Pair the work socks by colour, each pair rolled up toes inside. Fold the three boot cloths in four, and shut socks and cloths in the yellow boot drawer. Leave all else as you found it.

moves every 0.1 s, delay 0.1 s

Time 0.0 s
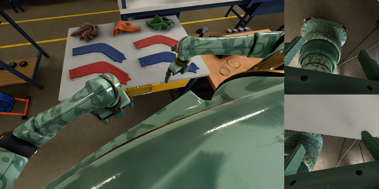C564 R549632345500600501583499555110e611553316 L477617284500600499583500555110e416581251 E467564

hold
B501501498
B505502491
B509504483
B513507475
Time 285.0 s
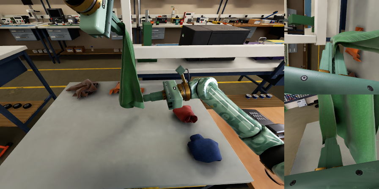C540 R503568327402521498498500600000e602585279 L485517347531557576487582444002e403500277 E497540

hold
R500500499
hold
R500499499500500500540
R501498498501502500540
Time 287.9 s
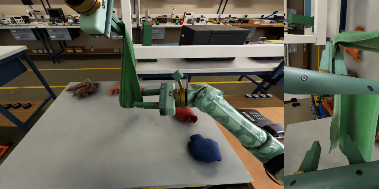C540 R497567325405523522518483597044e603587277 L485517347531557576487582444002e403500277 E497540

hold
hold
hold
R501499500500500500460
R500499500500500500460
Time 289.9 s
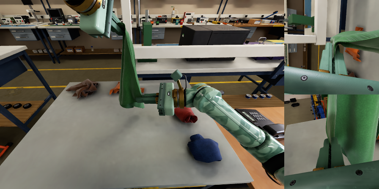C540 R497567325405523522519483597002e603587277 L485517347531557576487582444002e403500277 E497540

R505494500501501493500 L497503495498498501500
R508492500501501489500 L495505492496497502500
R509490500501502487500 L494506491494496502500
R510488500501502486500 L494506491494496502500
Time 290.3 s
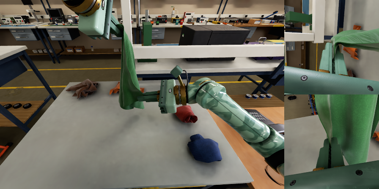C540 R499564326409533524518480596002e605578282 L483518345527561575488579440002e403499276 E497540

R511488500502502485500 L494506491494496502500
R511489500502502485500 L493506491494496501500
R511488500501502486500 L493506491494496501500
R511487500501502486500 L493506491495496502500
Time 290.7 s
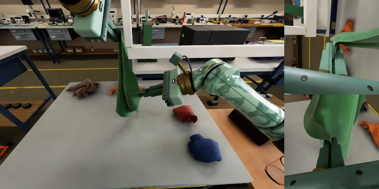C540 R504560326419551528516474595002e607565288 L481521341522568570490573433002e403496274 E497540

R511488501502502485500 L494506491495496502500
R512488501502502485500 L495507490494496502500
R512487500501502486500 L494507490494496502500
R511487500501502486500 L494506491494496502500
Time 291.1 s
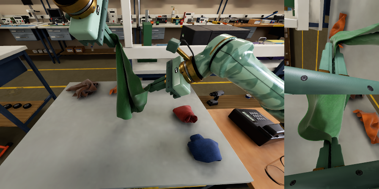C540 R508555326431565531513469594002e607555292 L478524338516573566492568427002e404495273 E497540

R511487500502502486500 L494506491494496502500
R512487500502502486500 L494506490494496501500
R512487500501502485500 L493506490494496501500
R512486500501502485500 L493506490494496502500
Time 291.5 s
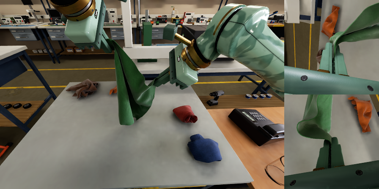C540 R513549326446577535509464593002e605541294 L476527334511579561495561421002e404493272 E497540

R512486500502502486500 L494506491494496502500
R512487500502502486500 L495506491494496502500
R512486500502502485500 L494505490494496502500
R512486501502502485500 L494506490494496501500
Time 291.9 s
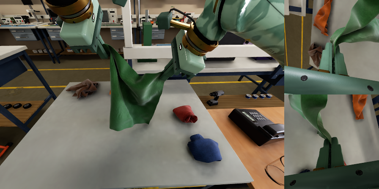C540 R519543327468587538503460592002e601524295 L473530330505585553499553415002e405491270 E497540

R512485500501502486500 L494506490494496501500
R512485500501503486500 L494506490494496502500
R512486500502503486500 L494505490495496502500
R509489500502502489500 L495504492496497501500
